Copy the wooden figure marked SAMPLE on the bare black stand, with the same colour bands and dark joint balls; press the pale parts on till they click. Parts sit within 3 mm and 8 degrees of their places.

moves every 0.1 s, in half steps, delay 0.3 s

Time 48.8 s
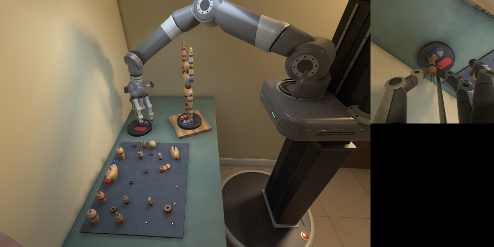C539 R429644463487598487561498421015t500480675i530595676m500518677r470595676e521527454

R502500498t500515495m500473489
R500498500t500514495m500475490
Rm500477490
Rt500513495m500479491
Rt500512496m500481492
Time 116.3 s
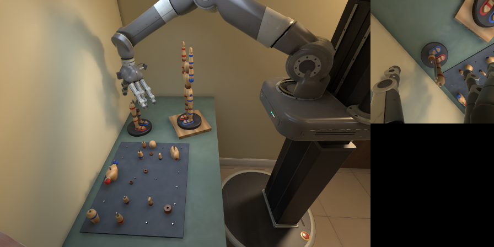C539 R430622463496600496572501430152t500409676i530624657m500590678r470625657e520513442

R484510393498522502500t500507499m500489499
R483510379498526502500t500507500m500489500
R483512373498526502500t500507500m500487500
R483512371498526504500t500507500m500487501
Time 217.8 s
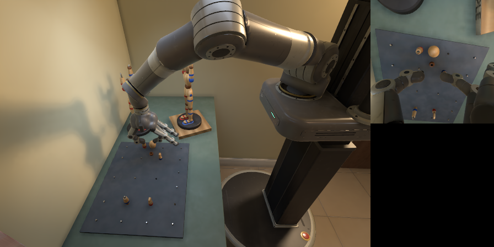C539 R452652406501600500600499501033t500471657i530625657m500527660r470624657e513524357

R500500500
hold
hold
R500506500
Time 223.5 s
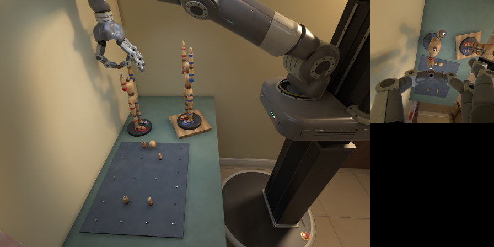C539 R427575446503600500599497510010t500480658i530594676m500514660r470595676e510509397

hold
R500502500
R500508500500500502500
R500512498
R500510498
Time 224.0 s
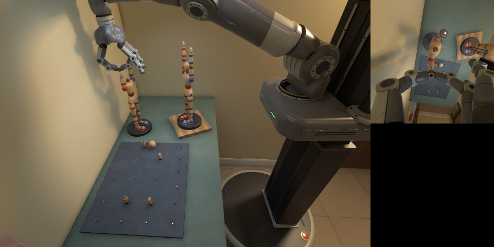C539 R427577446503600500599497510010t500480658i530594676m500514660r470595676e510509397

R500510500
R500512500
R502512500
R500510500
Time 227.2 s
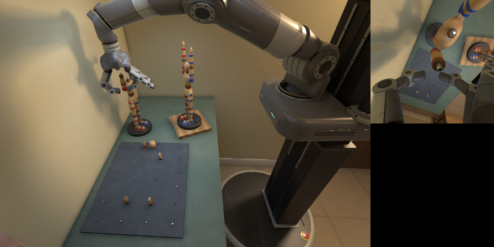C539 R433599431501600500590499543026t500474658i530621660m500523660r470622660e515504380

R523510486500490498500
hold
hold
R500500500500500500500
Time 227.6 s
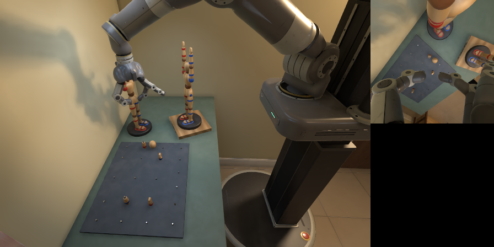C539 R443604424500600500580500560026t500474658i530621660m500523660r470622659e521498375

hold
hold
Rt500497504m500503504
Rt500485513m500519514
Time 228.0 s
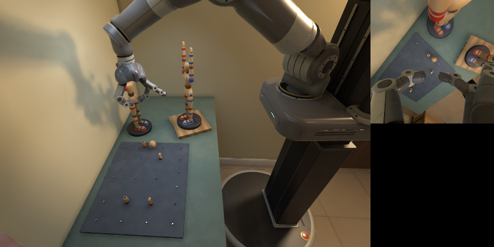C539 R443605423500600500580500560026t500474658i530621660m500523660r470622659e521498375

Rt500458521m500543520
Rt500445516m500555514
Rt500453507m500546504
Rt500473499m500526498
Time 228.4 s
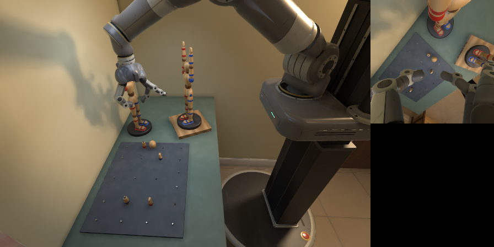C539 R443605423500600500580500560061t500459671i530621660m500543675r470622659e521498375

Rt500485496m500511498
hold
hold
R502502500
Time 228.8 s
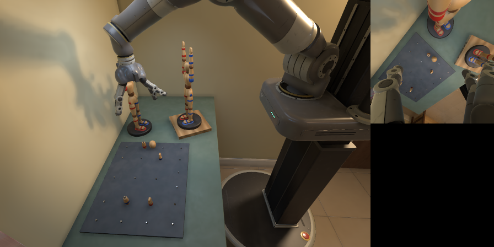C539 R443605423500600500580500560152t500412678i530621660m500589679r470622659e521498375

R502508500t500499500i500503497m500499500r500502498
R504516498500498500500t500509500m500491500
R506524496500496500500t500512500m500488500
R508534495500496500500t500511499m500490499r500503497
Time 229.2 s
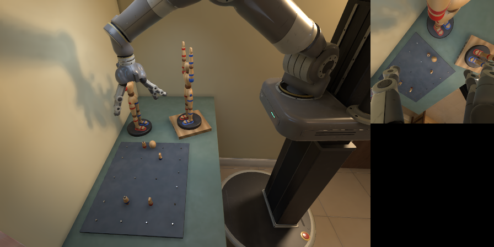C539 R444605423500600500580500560152t500407676i530621660m500590678r470622659e521498375

R510544495500496500500t500508499m500490499
R513554491500494500500t500507499m500490499
R515562491500492502500t500507500m500489500
R515566491500492502500t500507500m500488500
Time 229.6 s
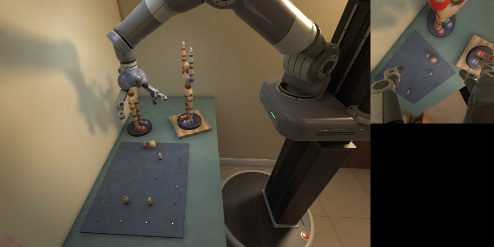C539 R445613422501600500578500563132t500421676i530620661m500576678r470621660e519500374

R515566491500492500500t500507500m500487500
R515564491500494500500t500507500m500488500
R515564489500494500500t500508500m500488500
R513558491500494502500t500508499m500488500
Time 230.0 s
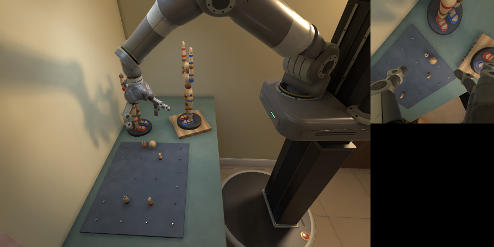C539 R449627420500600500574500567109t500429676i530620661m500561678r470621661e517504374

R512554493500494502500t500509500m500488500
R508546495t500510500m500488500
R506538496500498500500t500510500m500488500
R504528498t500510500m500490500
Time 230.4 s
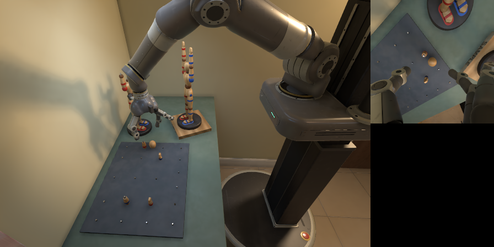C539 R452641418500600500571500571086t500437676i530620661m500547678r470621661e513509374

R502520500t500509500m500495500
R502512500t500511500m500497500
R500506500t500512500
R500502500t500512500
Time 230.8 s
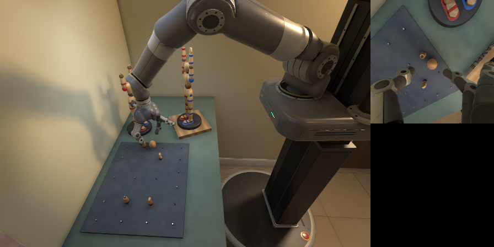C539 R452648418500600500570500572064t500448676i530620661m500535678r470621661e511513374

Rt500501500m500497500
R500500500t500502499i500502498m500492498r500502498
Rt500501500i500504496m500499500r500504496
Rt500505499i500503497m500497499r500503497
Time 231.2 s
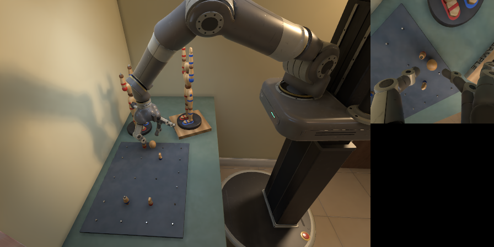C539 R453649418500600500570500571051t500459676i530620661m500534678r470621661e511513374

R500510500t500505500i500505495m500504501r500505495
R500524500502498500500t500502500m500501500r500505496
R500536500t500505499i500503497m500494499r500503498
R500542498t500501500i500506495m500500501r500505496
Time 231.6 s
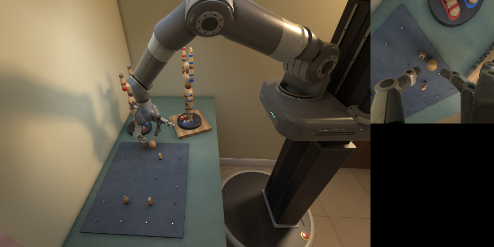C539 R453649418500600500570500571045t500462676i530619662m500530677r470619662e511514374

R500536498t500504501m500497501
R502524500t500504501m500497501
R502512500t500504500m500495500
Rt500505500i500501499m500495500
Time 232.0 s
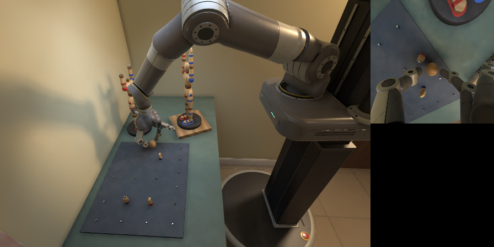C539 R452658417500600500569499572041t500464676i530622660m500529678r470623658e508519374

Rt500505500m500495500
Rt500505500m500495500
Rt500501500m500499500
Rt500509497i500499501m500486495r500499500
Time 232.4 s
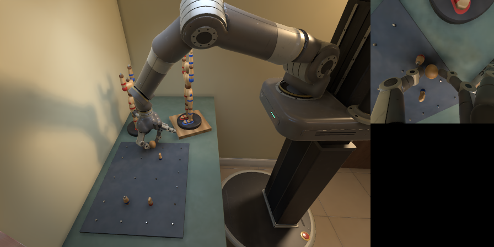C539 R453659417500600501569499572031t500469676i530624658m500524678r470623658e508520375

R500496500t500517494i500496503m500473488r500496503
R500488500t500523491i500492507m500466483r500493506
R500476502i500492506m500467484r500493505
R500464502t500523492i500492506r500495504
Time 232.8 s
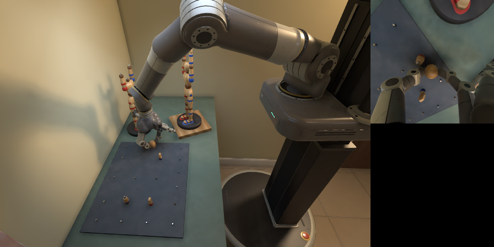C539 R453659417500600501569500572026t500471676i530622660m500521678r470619662e508520375

R500470500i500492506r500495503
Ri500492505r500494504
Ri500492505
Ri500495503r500494503
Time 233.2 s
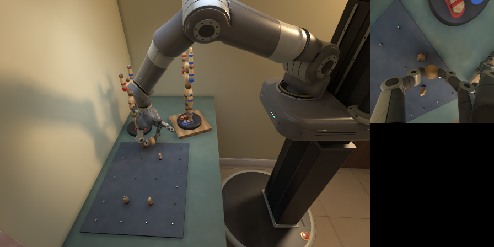C539 R453653418500600501569500572025t500472675i530612667m500521677r470611668e510516374

R500498500i500494503
R500492500r500496502
R500482500i500496502r500494503
R500466500i500496502r500494503
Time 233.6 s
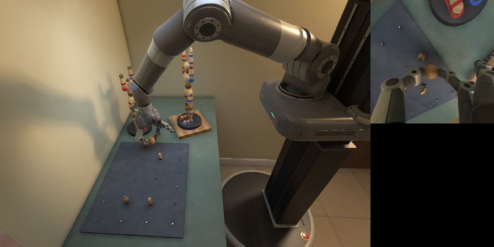C539 R453653417500600501569499572025t500472675i530604672m500521677r470603672e510516374

R500446500
R500430500i500496501r500497501
R502422500i500497501r500497501
R500418500
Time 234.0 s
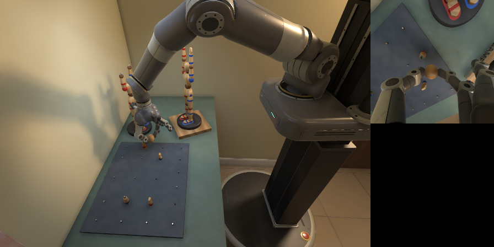C539 R452645417500600501569500572025t500472675i530598675m500521677r470598675e513511373

R500416500
R502416506
R507416512
R516412525500504498500
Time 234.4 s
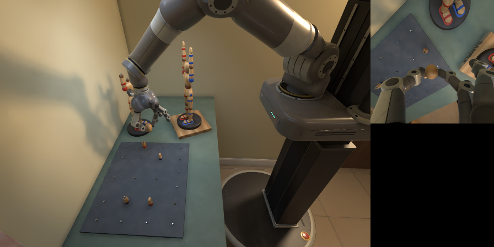C539 R453627417499600501569500572025t500472675i530596676m500521677r470595676e520500372

R527408538498506498500
R528408550498506498500
R522410561500508498500
R499416564500508496500
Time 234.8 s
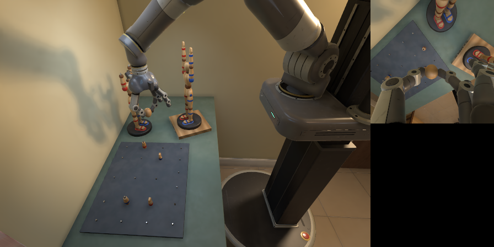C539 R456608422500600500571500570025t500472675i530596676m500521677r470595676e528490375

R471424566498508496500
R443434568498508496500
R423440570500508498500
R419446566500508498500
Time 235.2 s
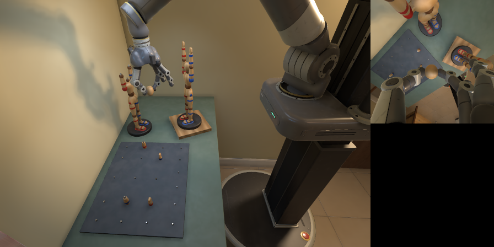C539 R456589436501600499575500566025t500472675i530596676m500521677r470595676e530485382

R426454560498506498500
R434462553498506500500
R441478546500506502500
R451498538500504502500
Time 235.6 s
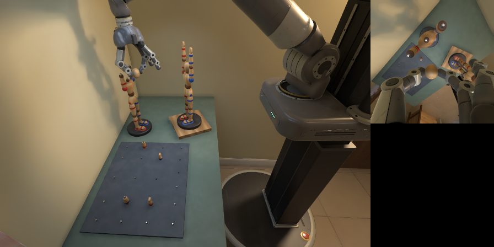C539 R439576450503600499579498561025t500472675i530596676m500521677r470595676e518496395

R470524522
R485538513
R496532502
R500522500
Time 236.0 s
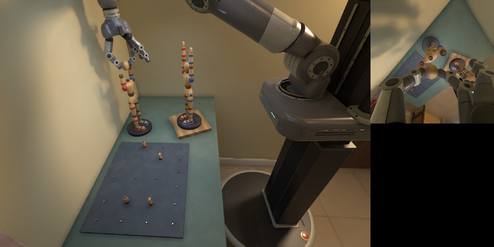C539 R429575458503600499581498559025t500472675i530596676m500521677r470595676e511508407

R500510500500502500500
hold
hold
R500500500
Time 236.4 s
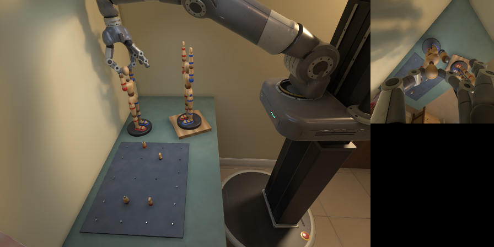C539 R429580458503600498581498558025t500472675i530596676m500521677r470595676e510509407

hold
R500506500
R500510500
R500512500
R500510500
R500510500
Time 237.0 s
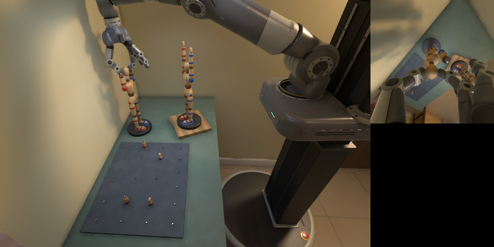C539 R429581458503600499581498558025t500472675i530596676m500521677r470595676e510510407

R500508500
hold
hold
R500504500
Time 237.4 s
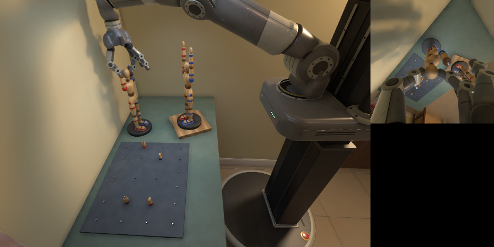C539 R428583458503600498581498558025t500472675i530596676m500521677r470595676e510510406

R500508500
R500512500
R500518500
R500520500500500500500
R500524500
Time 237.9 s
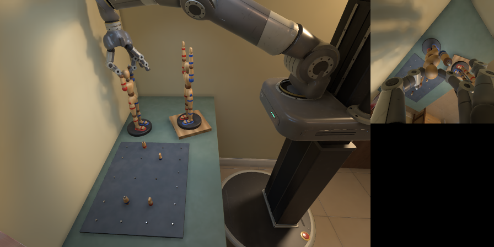C539 R429584458503600498581499558025t500472675i530596676m500521677r470595676e510510406

R500522500
hold
Rt500521492i500499500m500469486
R500508502t500519493m500472488
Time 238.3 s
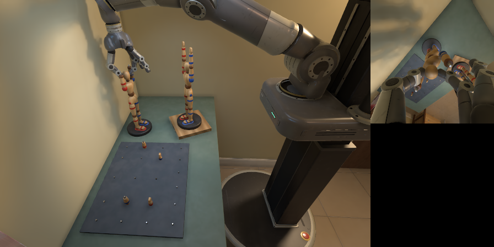C539 R429586458502600499581499558025t500472675i530596676m500521677r470595676e510510406

R500498502t500517494m500473489
R500496500t500517495m500475490
R500498500t500516495
Rm500476490
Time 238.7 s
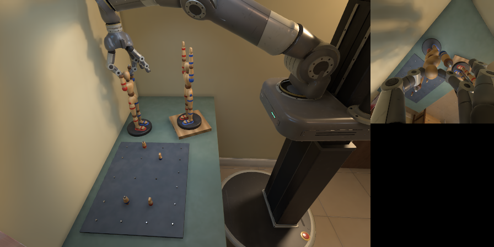C539 R429585458503600498581499558025t500472675i530594676m500521677r470595676e510510406

Rt500515495m500477491
Rt500511497m500483494
Rt500504499m500494498
Rt500499500m500501500
Rt500498500m500502500
Rt500497500m500503500
Rt500496500m500503500
Ri500502499m500503500r500502499
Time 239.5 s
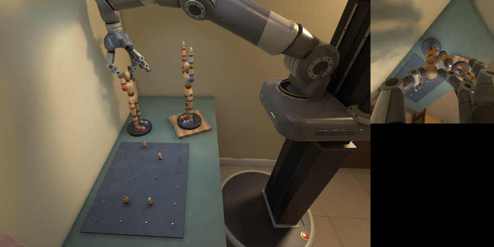C539 R429585458503600499581499558032t500469676i530594676m500524678r470595676e510510406

Rt500499500i500513494m500504500r500512494
Rt500501500i500520489m500504500r500517491
Rr500517490
Ri500516489r500516489
Ri500512491r500513490
Rr500510492
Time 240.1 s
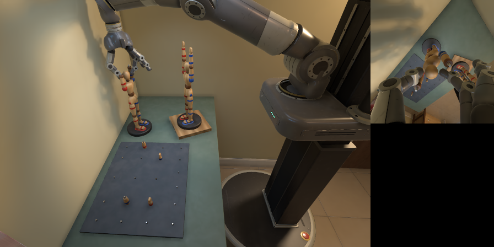C539 R429585458503600499581499558038t500467676i530609669m500529678r470608670e510510406

R500498500i500504497
R500488500
R500476500
R504462498
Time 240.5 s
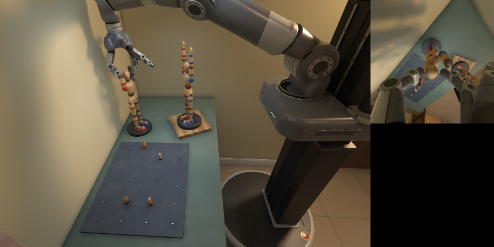C539 R429585458503600498581499558038t500468676i530622659m500530678r470623658e510510406

R507450491
R516450477
R525460462e521462458
R534476445
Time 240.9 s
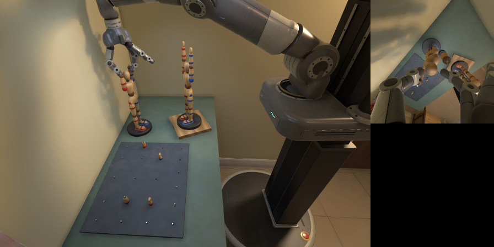C539 R429579458503600499581499558038t500468676i530624657m500530678r470624657e511507406

R539492433t500504500m500496500
R535512425t500505499i500499501m500492498r500499501
R522530418498500498500t500503500i500501500m500497500r500500499
R507552409496500496500t500506499i500498501m500491498r500499501
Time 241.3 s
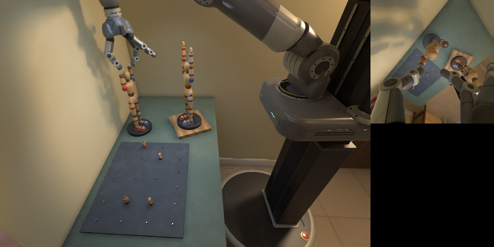C539 R435572448502600498581499558038t500468676i530624657m500530678r470624657e518497394

R499566406t500512496i500494505m500483494r500495504
R495574402498500496500t500499501i500501499m500502501r500501499
R495574400496500496500t500496501i500505496
R495576400t500494502i500508492
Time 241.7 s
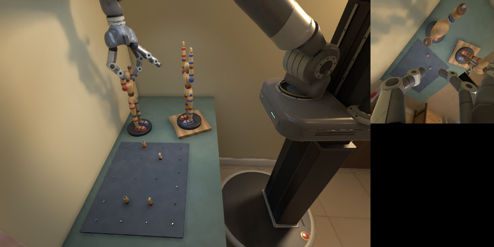C539 R439580429503600496581500558025t500473675i530622659m500522677r470624658e522494382

R493576400496500498500i500504496
R495576400496500498500
R495576400496500498500
R495576400496500498500
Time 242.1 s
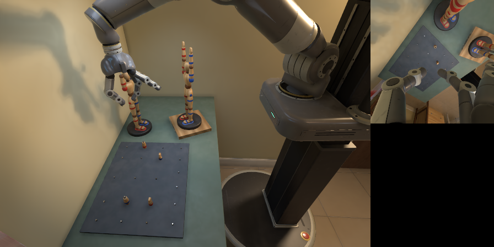C539 R439597407505600494581499558029t500473675i530623658m500525678r470624657e521500371

R493576402496500498500e491546455
R493576400496500498500e491550455
R493574400496500498500e493548458
R495574400494500500500e491550463
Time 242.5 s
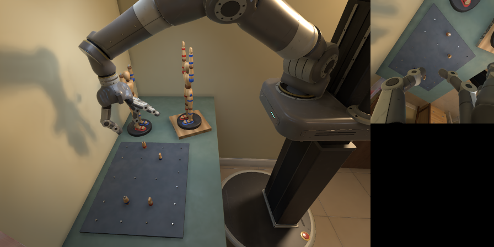C539 R438614385508599491581499558030t500472676i530625656m500526678r470625657e519509361

R495576402494500500500
R493574408496500500500
R494570418496500500500
R496560440
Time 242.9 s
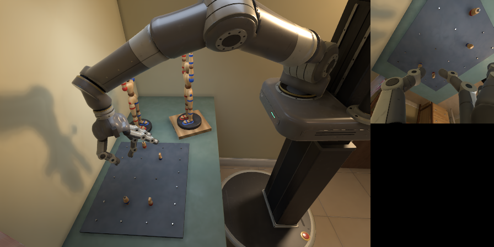C539 R436631362509599488581499558030t500472676i530625656m500526678r470625657e517521352

R497548462498500500500
R499532482
R500518496
R500506500
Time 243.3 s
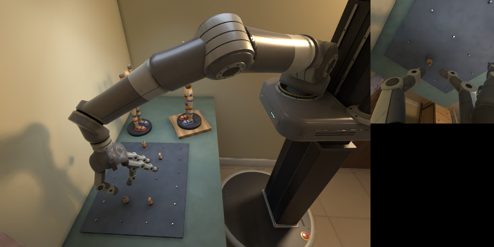C539 R436645346510599487581499558030t500472676i530625656m500526678r470625657e515532348

hold
hold
R500516502
R502530504498498500500
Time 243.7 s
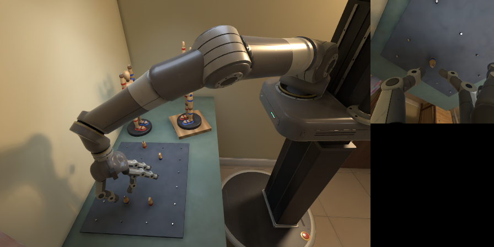C539 R436649345510598486581500558030t500472676i530625656m500526678r470625657e515533348

R502540504
R500540502t500504500m500496500
R500532500m500495500
R500518500t500504500m500495500
